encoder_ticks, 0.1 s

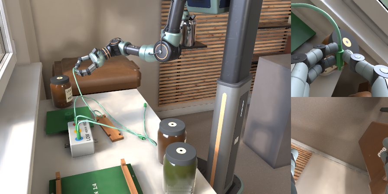R joints -51 146 112 118 -23 -58, 428 -366 254, 0 0 -100, 0 100 0, 126, tips 0 -75 146, 12 74 147, -12 74 147. L joints 1 5 88 -60 -68 -154, 509 463 182, 36 84 -40, 85 -11 52, 6, tips 0 12 144, 12 -10 146, -12 -12 146. Torso joints 881. Base. Camera -538 1177 604, 59 -69 -42, -76 -65 1
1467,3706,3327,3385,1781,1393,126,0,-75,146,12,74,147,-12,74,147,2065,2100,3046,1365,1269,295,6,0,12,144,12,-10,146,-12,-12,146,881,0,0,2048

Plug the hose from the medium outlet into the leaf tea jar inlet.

1467,3707,3327,3387,1781,1392,126,0,-75,146,12,74,147,-12,74,147,2045,2115,3030,1262,1334,250,0,0,-20,124,12,16,132,-12,16,132,881,0,0,2048
